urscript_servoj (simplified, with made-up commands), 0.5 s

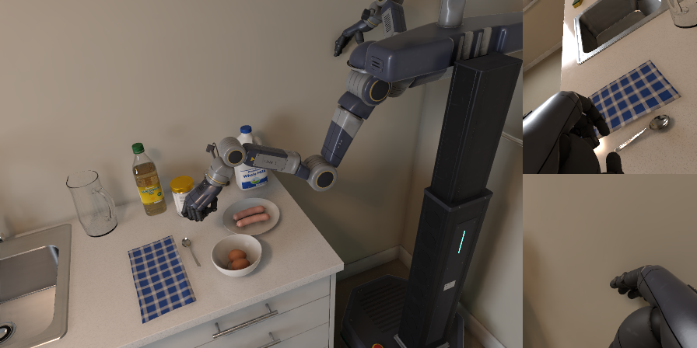R joints -81 89 51 102 -66 -100 -36, 422 58 417, 2 7 -100, 89 46 5, 96, tips 15 -12 123, 21 106 124, 4 106 125, -13 107 122, -28 104 102. L joints 91 37 -3 79 0 -78 11, 110 754 140, 9 1 -100, 12 -99 0, 11, tips 18 -28 107, 17 -66 108, 6 -43 74, -10 -40 66, -21 -39 60. Torso joints 741. Camera -809 856 877, 79 -26 -55, -36 -93 -8
right: servoj([-1.4098, 1.5544, 0.8887, 1.7737, -1.1565, -1.7537, -0.6227])
right: rq_move(0)
right: set_thumb([0.015, -0.012, 0.123])
right: set_index([0.021, 0.106, 0.124])
right: set_middle([0.004, 0.106, 0.125])
right: set_ring([-0.013, 0.107, 0.122])
right: set_little([-0.028, 0.104, 0.102])
left: servoj([1.5812, 0.6414, -0.0504, 1.3776, 0.0055, -1.3698, 0.1879])
left: rq_move(225)
left: set_thumb([0.018, -0.028, 0.107])
left: set_index([0.017, -0.066, 0.108])
left: set_middle([0.006, -0.043, 0.074])
left: set_ring([-0.010, -0.040, 0.066])
left: set_little([-0.021, -0.039, 0.060])
set_torso([0.741])

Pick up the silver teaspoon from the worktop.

left: servoj([1.5601, 0.6829, -0.0398, 1.0831, -0.0095, -1.1106, 0.2071])
left: rq_move(223)
left: set_thumb([0.017, -0.027, 0.106])
left: set_index([0.018, -0.066, 0.108])
left: set_middle([0.007, -0.044, 0.074])
left: set_ring([-0.010, -0.040, 0.065])
